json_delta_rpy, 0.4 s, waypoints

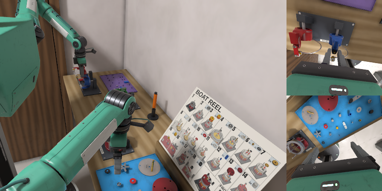R 517 -256 998, 0 0 -100, 0 -100 0, 110. L 245 527 926, 0 0 -100, 36 -93 0, 22. Base. Camera 530 -764 1536, 9 86 -50, 100 -6 8

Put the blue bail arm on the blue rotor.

{"right": {"position": {"x": -0.3, "y": -0.1, "z": 0.2}, "rotation": {"roll": 0.1, "pitch": 0.0, "yaw": 0.0}}, "left": {"position": {"x": 33.0, "y": 4.5, "z": 29.0}, "rotation": {"roll": 0.0, "pitch": 0.0, "yaw": -10.0}, "grip": 0.14}}
